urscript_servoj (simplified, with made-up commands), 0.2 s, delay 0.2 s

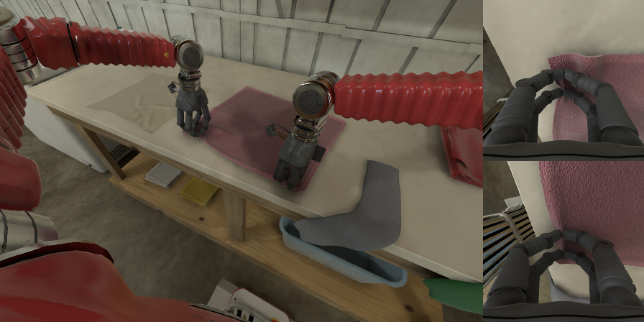R joints 104 5 -107 91 106 -74 90, 440 66 16, -10 2 -99, 98 -16 -11, 0, tips 18 -9 143, 18 7 142, -18 8 143, -18 -7 143. L joints 112 61 -120 95 -81 81 22, 495 404 16, -10 2 -99, 98 -16 -10, 0, tips 18 6 143, 18 -3 142, -18 -8 143, -18 7 143. Torso joints 399. Camera 110 36 440, 59 30 -75, 46 -89 0
right: servoj([1.8214, 0.0937, -1.8726, 1.5823, 1.8555, -1.2837, 1.5716])
right: rq_move(255)
right: set_thumb([0.018, -0.009, 0.143])
right: set_index([0.018, 0.007, 0.142])
right: set_middle([-0.018, 0.008, 0.143])
right: set_ring([-0.018, -0.007, 0.143])
left: servoj([1.9606, 1.0635, -2.0915, 1.6664, -1.4069, 1.4068, 0.3755])
left: rq_move(255)
left: set_thumb([0.018, 0.006, 0.143])
left: set_index([0.018, -0.003, 0.142])
left: set_middle([-0.018, -0.008, 0.143])
left: set_ring([-0.018, 0.007, 0.143])
set_torso([0.399])

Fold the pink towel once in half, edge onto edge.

right: servoj([1.8306, 0.0931, -1.8689, 1.5756, 1.8537, -1.2924, 1.5681])
right: set_thumb([0.018, 0.016, 0.128])
right: set_index([0.018, -0.027, 0.118])
right: set_middle([-0.018, -0.028, 0.118])
right: set_ring([-0.018, 0.028, 0.118])
left: servoj([1.9654, 1.0621, -2.0838, 1.6610, -1.4055, 1.4068, 0.3725])
left: set_thumb([0.018, -0.017, 0.128])
left: set_index([0.018, 0.029, 0.119])
left: set_middle([-0.018, 0.029, 0.117])
left: set_ring([-0.018, -0.029, 0.117])
